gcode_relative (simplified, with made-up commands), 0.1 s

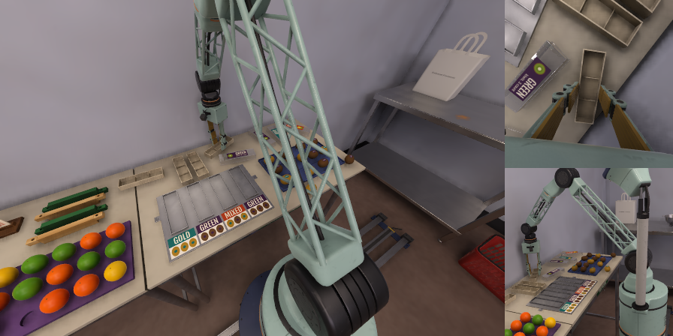R 813 -48 897, 0 0 -100, 91 42 0, 52. Base. Head -30 46. Camera 50 170 1493, 60 -35 -72, -50 -87 0

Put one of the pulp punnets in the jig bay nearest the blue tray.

G91 G1 X0.0 Y0.0 Z9.0 A0.0 B0.0 C0.0 S49.8
